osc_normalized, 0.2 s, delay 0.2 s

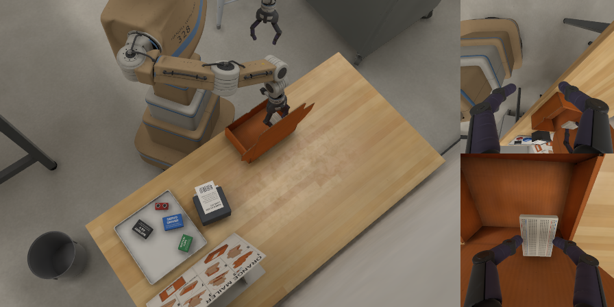R 512 -134 120, 18 -12 -98, 54 84 0, 48, tips 0 -32 146, 0 33 146. L 348 194 157, 10 -29 -95, 100 2 10, 69, tips 0 43 146, 0 -43 146. Base. Camera 535 -866 1613, -10 33 -94, 94 34 3

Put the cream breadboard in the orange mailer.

[0.001, -0.001, -0.147, 0.000, 0.000, 0.000, 0.47, 0.000, 0.000, 0.000, 0.000, 0.000, 0.000, 0.000, 0.000, 0.000, 0.000, 0.000, 0.000, -0.10, 0.000, 0.000, 0.000, 0.000, 0.000, 0.000, 0.000, 0.000, 0.000]
